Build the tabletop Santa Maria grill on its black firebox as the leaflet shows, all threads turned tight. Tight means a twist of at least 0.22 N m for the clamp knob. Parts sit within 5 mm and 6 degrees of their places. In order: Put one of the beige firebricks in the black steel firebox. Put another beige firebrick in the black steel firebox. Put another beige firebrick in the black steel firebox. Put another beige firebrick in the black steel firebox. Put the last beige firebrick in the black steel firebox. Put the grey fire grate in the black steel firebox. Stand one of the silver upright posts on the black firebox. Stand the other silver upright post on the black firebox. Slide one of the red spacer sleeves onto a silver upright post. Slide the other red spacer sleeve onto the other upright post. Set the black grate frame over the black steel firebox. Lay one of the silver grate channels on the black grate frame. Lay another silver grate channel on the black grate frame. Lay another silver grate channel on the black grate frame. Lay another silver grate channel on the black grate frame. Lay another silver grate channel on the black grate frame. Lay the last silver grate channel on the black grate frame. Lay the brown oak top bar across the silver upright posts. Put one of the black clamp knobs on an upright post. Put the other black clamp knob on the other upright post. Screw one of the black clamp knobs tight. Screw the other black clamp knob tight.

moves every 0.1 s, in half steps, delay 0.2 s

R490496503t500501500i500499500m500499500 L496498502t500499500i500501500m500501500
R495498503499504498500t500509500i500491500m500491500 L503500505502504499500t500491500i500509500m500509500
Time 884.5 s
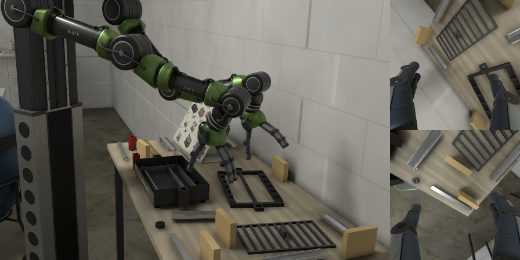C515 R514611558500600500584500446126t500425646i512574647m488574647e452525577 L564611614540588474426548547126t500575645i512426647m488426647e482565666

R500500504498508496500t500512500i500488500m500488500e492518502 L512502514504510495500t500488500i500512500m500512500
R509506504495518491500t500511499i500489499m500489499e488542504 L532508535509518491500t500489500i500511500m500511500
R512506505495520491500t500510499i500490499m500490499e482544505 L553512563512526489500t500489500i500511500m500511500
Rt500511500i500489500m500489500e487534505 L554512567513524491500t500489500i500511500m500511500
R500500504t500512500i500488500m500488500e492514502 L537508551t500489500i500511500m500511500
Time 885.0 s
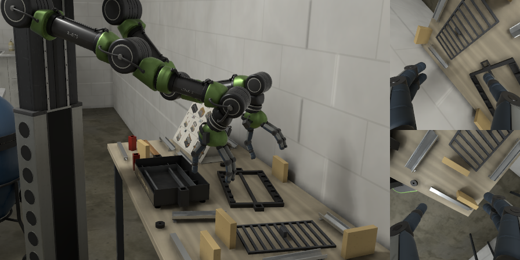C515 R516612558502600499582498442105t500438646i512560647m488560647e452527577 L567612616541587474430548552106t500562646i512439647m488439647e482565666

Rt500512500i500488500m500488500e497502499 L517504525t500489500i500511500m500511500
R493496504501502497500t500512500i500488500m500488500e499498498 Lt500489500i500511500m500511500
Rt500512500i500488500m500488500e501498497 Lt500489500i500511500m500511500
Rt500512500i500488500m500488500 Lt500489500i500512500m500512500
Rt500504500i500498500m500498500 Lt500489500i500512500m500512500
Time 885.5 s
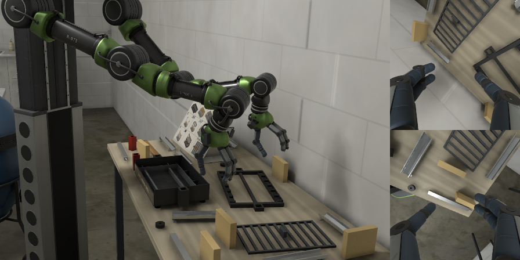C515 R518613559504600498578495438069t500456645i512542647m488542647e450533578 L573614624541588475436547560072t500545646i512456647m488456647e485564669

Rt500511498i500492499m500492499 Lt500495499i500504499m500504499
Rt500504500i500496500m500496500 Lt500483495i500513497m500513497
Rt500504500i500495500m500495500 Lt500495499i500503499m500503499
Rt500509498i500492499m500492499 L496496502t500485497i500513498m500513498
Rt500500501i500499500m500499500 Lt500505502i500497501m500497501
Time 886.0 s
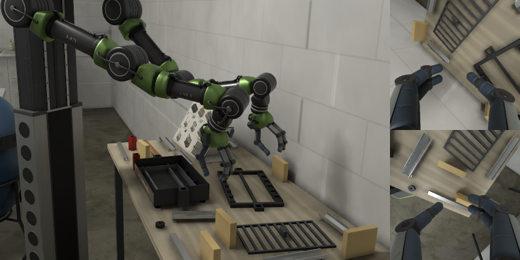C515 R518613559505600498578495438046t500469645i512532646m488532646e449533578 L573614624541588475436548560038t500527644i512472645m488472645e485564669

Rt500498501 L494496501
Ri500502501m500502501
L496496500
hold
hold
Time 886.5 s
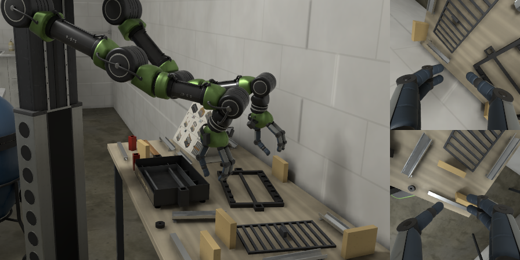C515 R518613559505600498578495438044t500469646i512530647m488530647e449534578 L573613624542587475436548560043t500530645i512470646m488470646e485564669

R498500501498506496500
R505504502496514493500
R515508503493524486500
R522512504493534481500
R523516506494540479500
R523516506493546477500
R519518506495548478500
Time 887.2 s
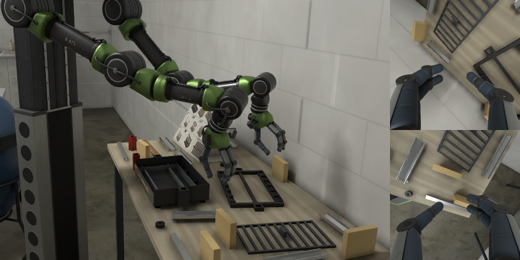C515 R520614559510599494571489430044t500469646i512530647m488530647e447539579 L573613624541588475436548560044t500531645i512470646m488470646e485564669

R513520507495548478500
R505524509496548479500
R497528511499548480500
R484532513500550482500
R473534514501550484500
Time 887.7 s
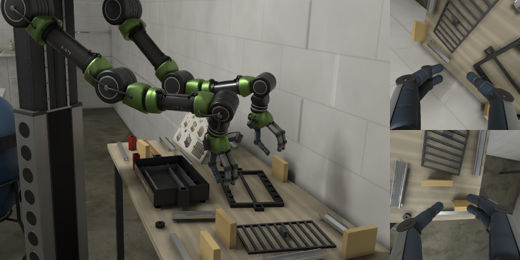C515 R525618559520597486544478413044t500469646i512530647m488530647e439552582 L573613624541588475436548560044t500531645i512470646m488470646e485564669

R460534514503550485500
R451532514503550485500
R446526510504550487500
R445518503504552487500
R451508496505552488500
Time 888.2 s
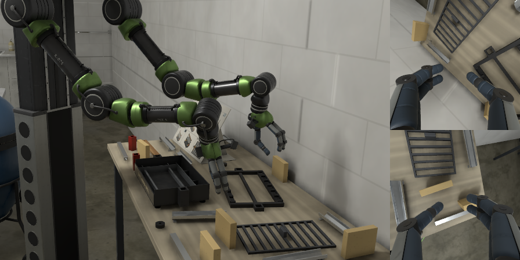C515 R521625562525595479511476404044t500469646i512530647m488530647e427567586 L573613624541588475436548560044t500531645i512470646m488470646e485564669

R458504488505552488500
R468502478506550490500
R477502469509550491500
R490506458509550491500
R501510450510552493500
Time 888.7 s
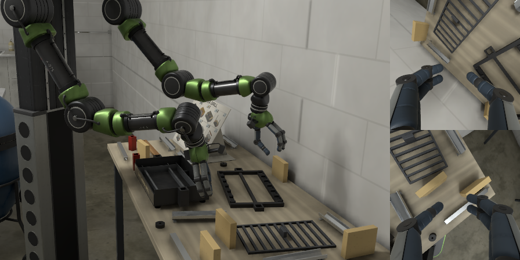C515 R512627561524593474476479405044t500469646i512530647m488530647e413577590 L573613624541588475436548560044t500531645i512470646m488470646e485564669

R511516443508552494500
R517522437508552494500
R521528435508552494500
R521534435508550494500
R518536439510550493500
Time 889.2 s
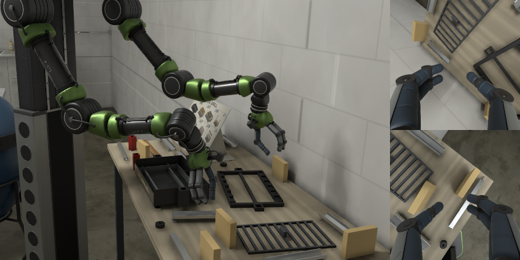C515 R512629551519594472445486418044t500469646i512530647m488530647e413577587 L573613624541588475436548560044t500531645i512470646m488470646e485564669

R509538444510550493500
R503540453510552493500
R493540461508552494500
R487538471508548494500
R483534480508542494500
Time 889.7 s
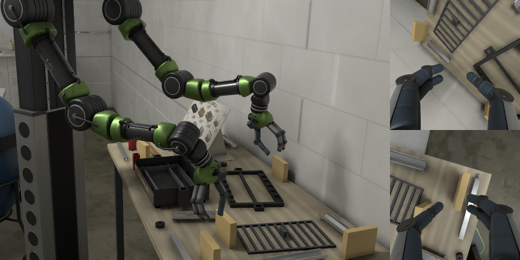C515 R516637540513595473420494440044t500469646i512530647m488530647e417573583 L573613624541588475436548560044t500531645i512470646m488470646e485564669

R483526489506534495500
R487518496504524495500
R490510498503516496500
hold
hold
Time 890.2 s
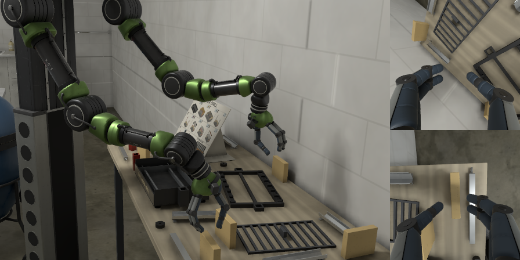C515 R514643535509596475407499464044t500469646i512530647m488530647e416573582 L573613624541588475436548560044t500531645i512470646m488470646e485564669

hold
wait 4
R496498502
R495496503
hold
hold
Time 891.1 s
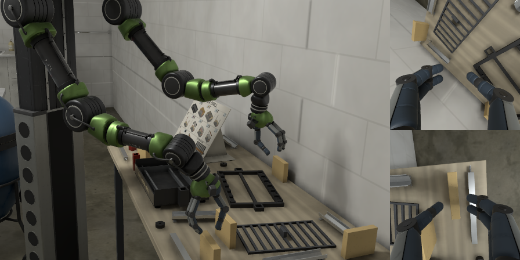C515 R513644535509596475406500467044t500469646i512530647m488530647e415574583 L573613624541588475436548560044t500531645i512470646m488470646e485564669

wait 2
R499506498
R503516496
R504526494
R504534491t500504500i500496500m500496500
R503538489t500509498i500493499m500493499
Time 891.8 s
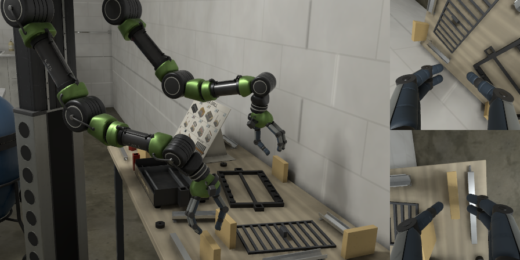C515 R513645535509596475406500467044t500469646i512530647m488530647e415574583 L573613624541588475436548560044t500531645i512470646m488470646e485564669

R503538489500500500500t500503500i500497500m500497500
R501534493t500505499i500495499m500495499
R499526494t500514496i500488497m500488497
R498516496t500504499i500496499m500496499
Rt500496502i500503501m500503501
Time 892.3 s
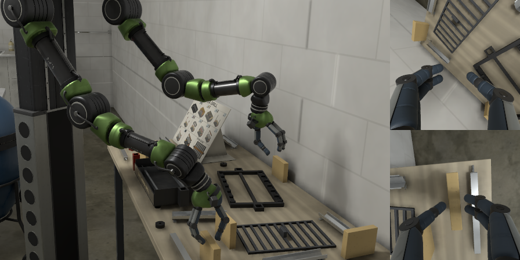C515 R514652533508597475406500467033t500475645i512525646m488525646e420570580 L573613624542588475436548560044t500531645i512470646m488470646e485564669

Rt500491503i500506502m500506502
Rt500496501i500498501m500498501
hold
R496498502i500495500m500495500
Ri500495500m500495500
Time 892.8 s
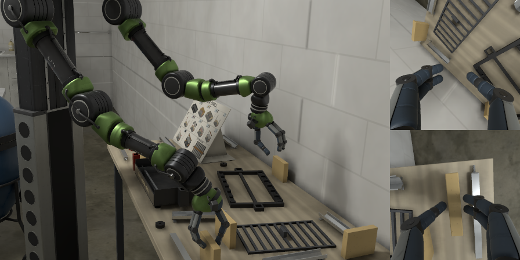C515 R514654533509597475406500467031t500475646i512523647m488523647e421569579 L573613624541588475436548560044t500531645i512470646m488470646e485564669

Ri500495500m500495500
Rt500504499i500497499m500497499
Rt500515495i500491496m500491496
Rt500526489i500483492m500482492
Rt500530484i500477488m500477488
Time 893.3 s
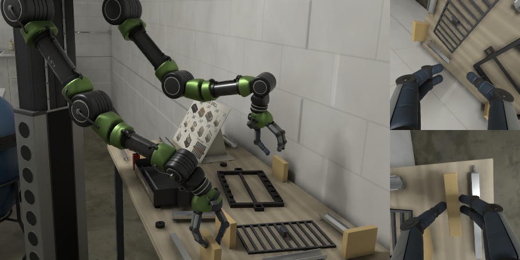C515 R514654533509597475406500467022t500476645i512516646m488516646e421569579 L573613624541588475436548560044t500531645i512470646m488470646e485564669

Rt500528485i500476488m500476488
Rt500529485i500475488m500474488
Rt500528486
hold
hold
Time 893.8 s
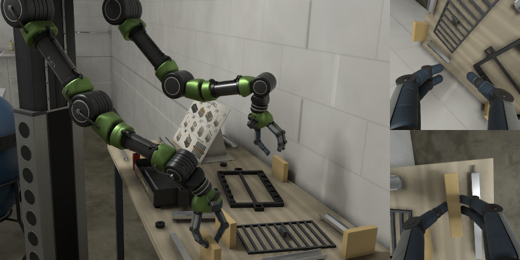C515 R514655533508597475406500467015t500482643i512514645m488514646e421569579 L573613624541588475436548560044t500531645i512470646m488470646e485564669

hold
hold
R496494502
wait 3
R496480502 L497498504503508496500
R497466504500498500500 L498498505504516494500
R497446504500494500500 L501500515508528489500
R497434508498486501500 L504500525509538486500
R490432521497474504500 L510504542513544486500
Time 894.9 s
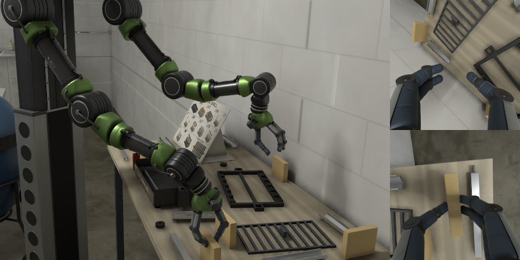C515 R514653533508597475406500467015t500482643i512514645m488514646e420570579 L573613624542587475438548563044t500531645i512470646m488470646e484564669

R485438537496462505500 L517506554515548486500
R480448557496454505500 L520510569519548488500
R475460574496450505500 L523514580520548487500
R470466590497450504500 L526516590522548491500
R466468601497450504500 L528520598523548493500
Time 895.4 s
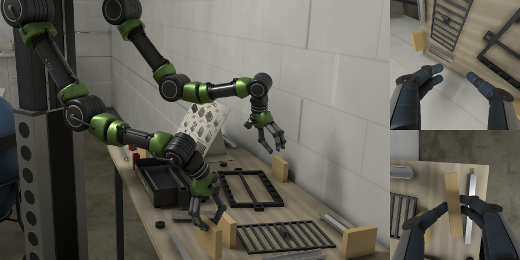C515 R513642537511596475413497451015t500482643i512514645m488514646e415574582 L575614631541586470462546580044t500531645i512470646m488470646e482568673

R463470611497450504500 L528524603524548494500
R459470618497450504500i500474487m500474486 L524528604524548494500
R457468623499450503500 L522532604525548496500
R455466627499450503500 L519534603525548496500
R453466628500448500500 L518534601526548498500
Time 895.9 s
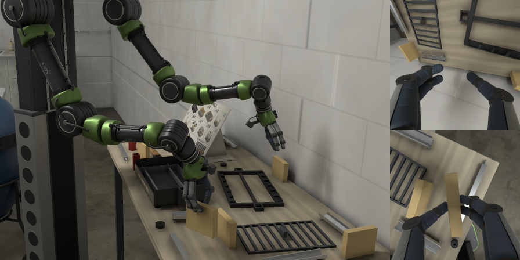C515 R507637556517596478433494426015t500482643i512514645m488514646e406581590 L581619649536589470493535594044t500531645i512470646m488470646e481571680

R452466630500448500500 L515536600526548498500
R453466632501448502500 L514538596527548500500
R455468636501450502500 L514540596527546500500
R456470637503450501500 L514540596527546500500
R456474637503450501500 L514538596525546501500
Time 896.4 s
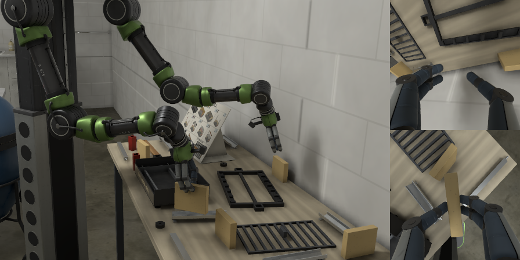C515 R499631580523596483462493408015t500482643i512514645m488514646e397586598 L585626668528593475524519595044t500531645i512470646m488470646e481573687

R459476638503448501500 L512538597525548501500
R460478637503448501500 L512534597525548501500
R463482638503448501500 L514532598526548498500
R464486635504450503500 L516528597526548498500
R467488629504452503500 L518524592525548496500
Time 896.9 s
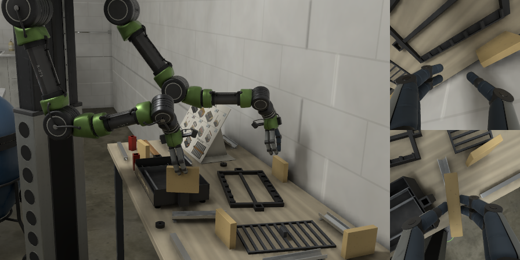C515 R492626607526596492495493400015t500482643i512514645m488514646e391588604 L588634687520597483553504585044t500531645i512470646m488470646e481573693

R470490617503458501500 L519520585525548496500
R476492593503466501500 L519518571524548494500
R480494566503476501500 L519518558525546492500
R488494538503484501500t500527487 L516520544526546489500
L514522531527544486500
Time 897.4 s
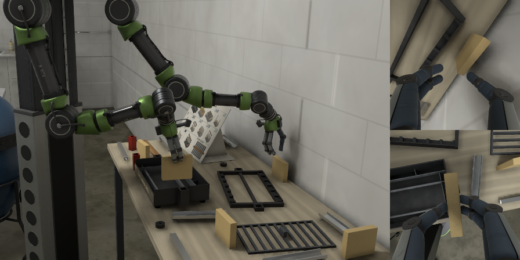C515 R486625631526597501525495403015t500482643i512514645m488514646e391588608 L591640705517598493577491563044t500531645i512470646m488470646e482573699

L508522520527542486500
R496496502 L506522512524538485500
L504518507519528488500
L502514504513520491500
L498506501508512494500
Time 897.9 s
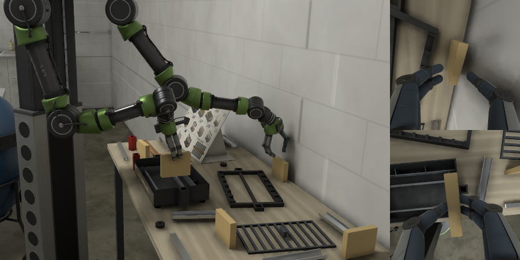C515 R485625636525597504532496405015t500482643i512514645m488514646e391588609 L595644711524597504590476536044t500531645i512470646m488470646e481574701

hold
L497498499
hold
hold
hold
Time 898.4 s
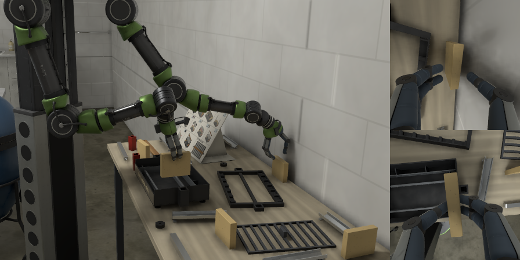C515 R485625636525597504532496405015t500482643i512514645m488514646e391588609 L595646712528596507592471526044t500531645i512470646m488470646e479575701

hold
hold
hold
R496498497 L496494500
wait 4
R497502499502500499500
R500508500504502500500
R500524500
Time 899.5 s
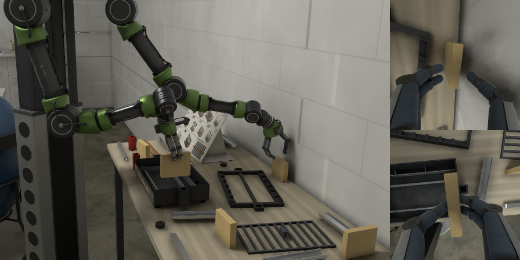C515 R485625636525597504532496405015t500482643i512514645m488514646e391588609 L595646712529596507592470526044t500531645i512470646m488470646e479575701

R500538500504500498500
R498560496m500473486
R497572495
R498570492
R500556491
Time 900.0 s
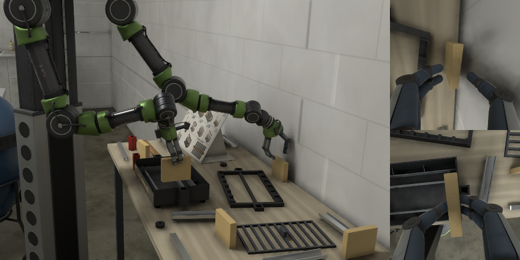C515 R485630636526596506531498405015t500482643i512514645m488514646e391588609 L595646712529596507592471526044t500531645i512470646m488470646e479575701

R498542492
R497532495
R496526497
R497522499
R497514499
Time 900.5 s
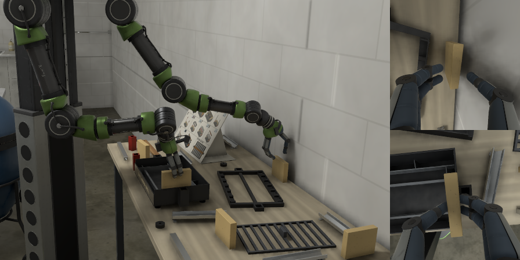C515 R486642635526596506531498405015t500482643i512514645m488514646e390588609 L595646712529596507592471526044t500531645i512470646m488470646e479575701

hold
hold
hold
hold
hold
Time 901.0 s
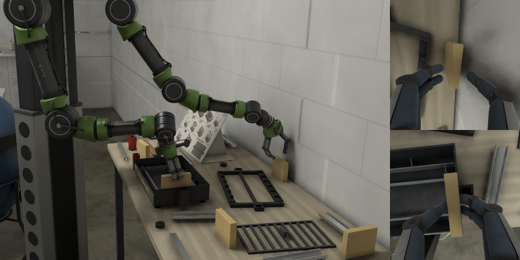C515 R486645635526596506531498405015t500481643i512514645m488514646e390588609 L595646712529596507592471526044t500531645i512470646m488470646e479575701

hold
L499510498500498500500
R497498499 L504524498503498501500t500497500i500503500m500503500
R496510502 L507538501t500496499
R496524502497500499500 L510546502503498501500t500487496i500510498m500510498
R496528502 L511542503500498500500t500497500i500504500m500504500
R496524502 L507534501t500495500i500504500m500504500
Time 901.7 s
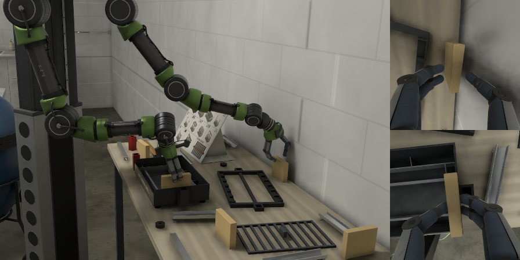C515 R486646635526596506531498405015t500481643i512514645m488514646e390588609 L596650712528596508592471526038t500527645i512472646m488472646e482573701

L503520501t500488497i500509498m500509498
Rt500527488m500473485 Li500510497m500510497
Lt500507502i500497501m500497501
R497502499t500521492i500480491m500479490 Lt500501501i500500501m500500501
Rt500507497i500493497m500493497 Lt500486495i500510498m500510498
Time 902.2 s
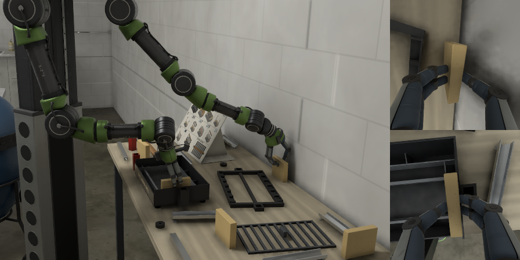C515 R485650635526596505531497405015t500481643i512514645m488514645e390588609 L598655712529595509591470527020t500517643i512481645m488480645e489567701

Rt500500499i500501500m500501500 Lt500472486i500521492m500521492
Rt500498500i500502500m500502500 Lt500472484i500523490m500524490
Rt500497500i500503500m500503500 Lt500473485i500525489m500525489
Rt500496500i500504500m500503500 Lt500474486
Rm500503500
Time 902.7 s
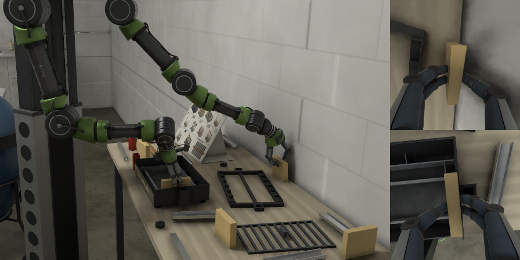C515 R485650635526596505531497405020t500479643i512516646m488516646e390588609 L598656712528596509592471527017t500515642i512481645m488481645e490567701

Rt500499500i500505500m500506500
Rt500500501i500505500
Rt500499502i500504501m500505501
Ri500503501
Rt500499501
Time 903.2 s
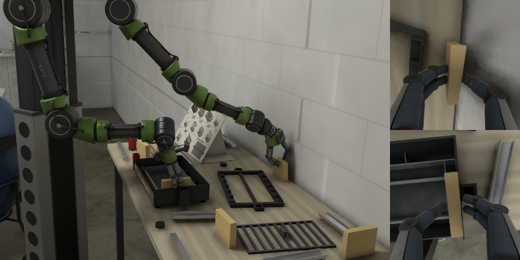C515 R485650635526596505531497405030t500476644i512523646m488523646e390588609 L598656712528596508592471527017t500515642i512481645m488481645e490567701

Rt500499500
Rt500499500
hold
R497496499
R496486500 L496490500
R491470500501500502500 L496480502
R486448498 L498462501t500475487i500526489m500526489
R479432495501504502500t500496500i500505500m500504500 L497442499
R484438490500516500500t500495500m500505500 L484424490
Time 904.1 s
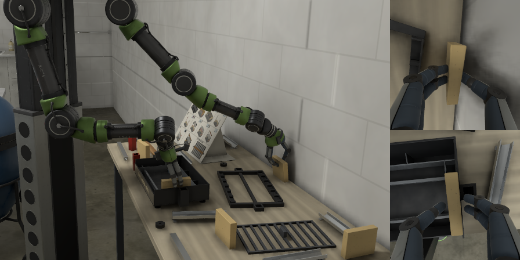C515 R485649635526596505531497405033t500474645i512525647m488525647e390588609 L598656712527596508592471527016t500515642i512481645m488481645e489567701

R494454483502530499500 L468414478
R512472471502542499500i500502500 L439418460501500502500
R526482459502548499500 L413424444
R538490447501550497500 L392438430499498503500
R549494437503552496500 L380448424499498503500t500476488i500527487m500527487
